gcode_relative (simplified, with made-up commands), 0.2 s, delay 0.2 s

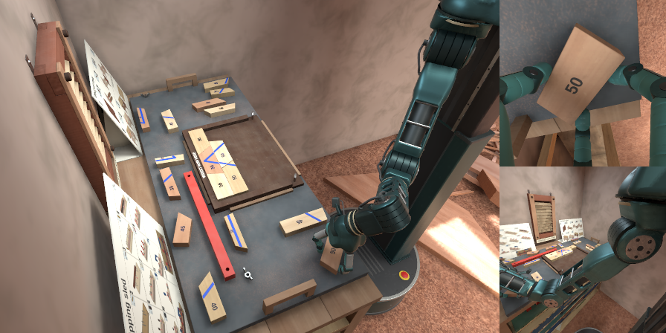R 493 235 61, 0 0 -100, -69 73 0, 61, tips 0 -43 153, 32 18 152, -32 18 152. Base. Camera 894 546 872, -28 -63 -72, -92 40 1

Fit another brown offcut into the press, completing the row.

G91 G1 X45.8 Y-9.8 Z21.7 A8.6 B-3.0 C-14.2 S46.4
M100 (middle) -1.0 0.0 0.0
